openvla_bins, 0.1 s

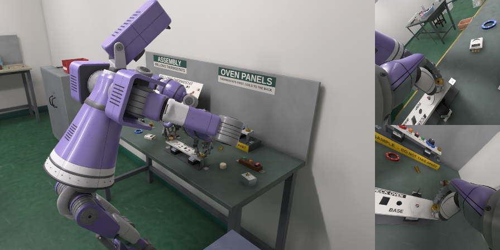R 69 134 1329, 0 92 38, 94 -13 31, 17, tips 14 30 124, 23 62 125, 6 62 125, -10 43 56. L -87 67 1503, 1 93 36, 97 -10 23, 17, tips 16 -31 124, 23 -63 125, 6 -63 125, -10 -43 56. Base. Camera 1493, 0 -93 -37

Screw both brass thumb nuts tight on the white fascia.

128 128 128 128 137 131 5 128 128 128 128 128 128 128 129 128 128 128 128 127 128 128 128 137 132 5 128 128 128 128 128 128 128 128 128 128 128 128 128 128 128
